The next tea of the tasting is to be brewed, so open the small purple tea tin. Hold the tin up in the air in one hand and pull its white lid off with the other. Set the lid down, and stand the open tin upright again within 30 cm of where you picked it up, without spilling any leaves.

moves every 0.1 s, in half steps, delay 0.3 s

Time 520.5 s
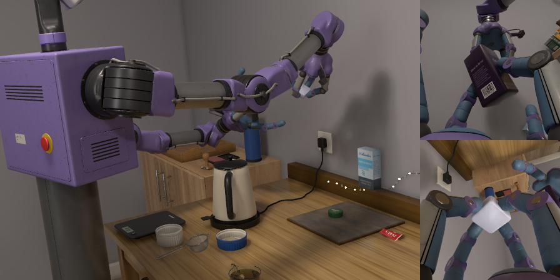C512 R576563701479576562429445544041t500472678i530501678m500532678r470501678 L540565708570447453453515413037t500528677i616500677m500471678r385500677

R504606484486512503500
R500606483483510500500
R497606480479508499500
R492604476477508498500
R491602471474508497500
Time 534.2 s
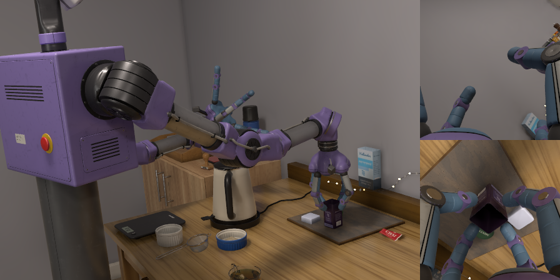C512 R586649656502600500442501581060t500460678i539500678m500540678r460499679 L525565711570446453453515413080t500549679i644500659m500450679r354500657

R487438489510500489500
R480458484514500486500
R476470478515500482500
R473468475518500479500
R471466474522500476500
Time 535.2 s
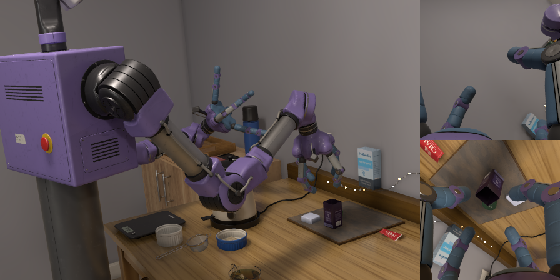C512 R578626649527594522442498581083t500448678i552500678m500551679r448500679 L525565711570446453453515413080t500549679i644500659m500450679r354500657

hold
hold
R500500500
hold
hold
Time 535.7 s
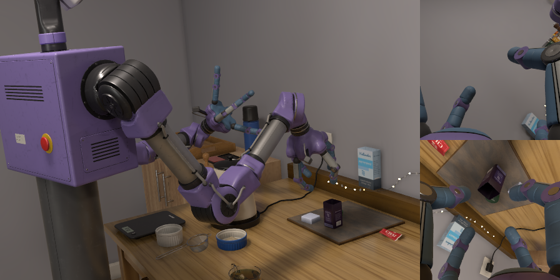C512 R576623647534590528441497581083t500448678i552500678m500551679r448500679 L525565711570446453453515413080t500549679i644500659m500450679r354500657

hold
hold
hold
hold
hold
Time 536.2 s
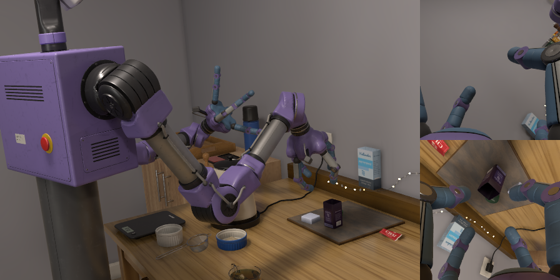C512 R576623647534590528441497581083t500448678i552500678m500551679r448500679 L525565711570446453453515413080t500549679i644500659m500450679r354500657

hold
hold
hold
hold
hold
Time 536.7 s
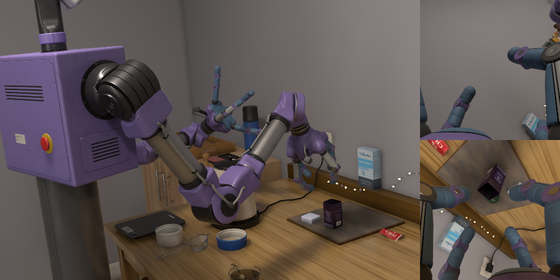C512 R576623647534590528441497581083t500448678i552500678m500551679r448500679 L525565711570446453453515413080t500549679i644500659m500450679r354500657

done
